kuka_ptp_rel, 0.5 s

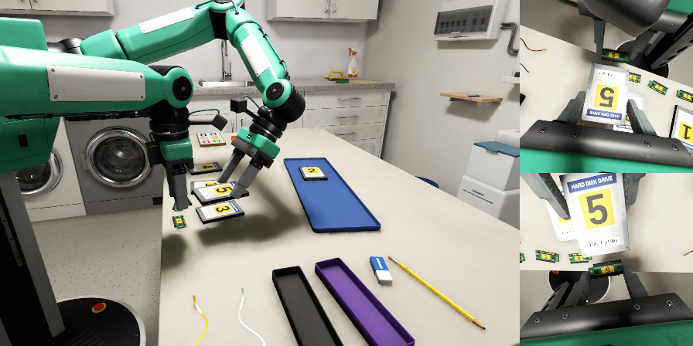R joints 95 -10 -97 84 -85 83 -150, 459 211 896, 1 -1 -100, 90 -44 1, 54. L joints -54 126 30 101 151 -63 72, 511 304 900, -26 -56 -78, -90 44 -1, 69. Torso joints 561. Camera 908 -124 1163, -55 74 -38, 80 60 0

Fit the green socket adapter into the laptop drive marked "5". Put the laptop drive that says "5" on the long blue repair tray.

R: PTP_REL {A1 0.24, A2 -2.07, A3 0.07, A4 -3.01, A5 0.50, A6 1.05, A7 -0.95}
R: GRIP(44.0)
L: GRIP(59.4)
